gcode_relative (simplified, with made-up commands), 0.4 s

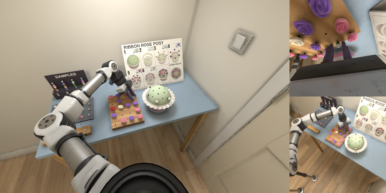R 771 65 828, -12 -48 -87, 97 -23 0, 26. Base. Camera 250 -1 1379, 69 -1 -72, -1 -100 0

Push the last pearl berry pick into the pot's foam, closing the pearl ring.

G91 G1 X0.1 Y0.0 Z-0.4 A0.0 B0.0 C0.0 S11.6
